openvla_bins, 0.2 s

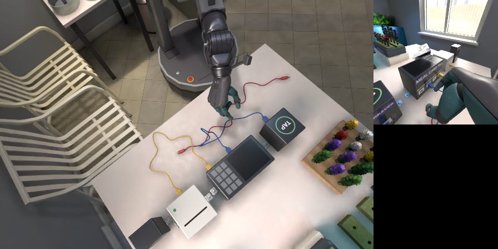R 160 -44 807, 55 53 64, -53 82 -22, 16, tips 15 23 122, 15 72 123, 6 36 87, -9 32 78, -18 32 70. Base. Camera 906, -10 -33 -94

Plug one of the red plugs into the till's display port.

154 106 144 126 121 106 44 128 128 128 128 128 128 128 128 128 128 128 128 128 128 128 128 128 128
